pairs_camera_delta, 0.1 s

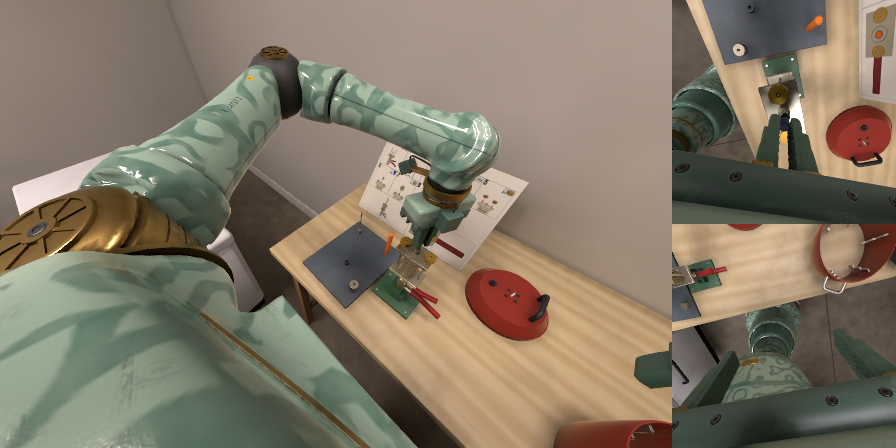R 278 138 134, 0 67 74, 70 53 -47, 110. L 177 35 463, 1 67 74, 95 -24 21, 11. Base. Camera 622, 0 -66 -75

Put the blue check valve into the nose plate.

R: position x=+0 y=+0 z=+0 | L: position x=-1 y=+1 z=+1 grip=-2 | base forward=+0 left=+0 turn_left=+0.0
